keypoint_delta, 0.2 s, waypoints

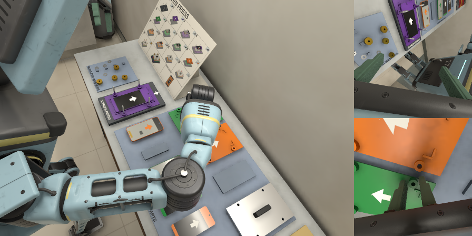R 138 760 452, 0 100 0, -53 0 -85, 24. L -226 561 777, 16 66 -73, -13 -72 -68, 110. Base. Camera 1631, 9 83 55, 99 -10 0

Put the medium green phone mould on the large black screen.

R500500500487500479513500520 L500500500 B500500500
